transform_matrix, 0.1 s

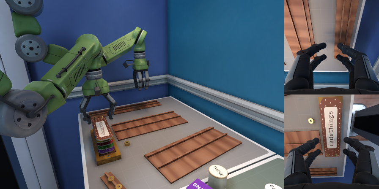R 270 36 110, 0 -1 -100, -100 -3 0, 63, tips 18 -40 146, 18 40 146, -18 40 146, -18 -40 146. L 516 258 140, 0 0 -100, -3 100 0, 28, tips 18 22 146, 18 -22 146, -18 -22 146, -18 22 146. Base. Camera 241 -589 386, 30 90 -31, 94 -33 -5
right matrix: 0.033 -0.999 -0.001 0.270 -0.999 -0.033 -0.006 0.036 0.006 0.001 -1.000 0.110; gripper: 0.063; thumb: 0.018 -0.040 0.146; index: 0.018 0.040 0.146; middle: -0.018 0.040 0.146; ring: -0.018 -0.040 0.146
left matrix: -1.000 -0.031 -0.002 0.516 -0.031 1.000 0.002 0.258 0.002 0.002 -1.000 0.140; gripper: 0.028; thumb: 0.018 0.022 0.146; index: 0.018 -0.022 0.146; middle: -0.018 -0.022 0.146; ring: -0.018 0.022 0.146
base: 0.000 0.000 0.000

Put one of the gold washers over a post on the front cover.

right matrix: 0.033 -0.999 0.000 0.270 -0.999 -0.033 -0.004 0.036 0.004 0.001 -1.000 0.110; gripper: 0.071; thumb: 0.018 -0.046 0.148; index: 0.018 0.045 0.148; middle: -0.018 0.045 0.148; ring: -0.018 -0.045 0.148
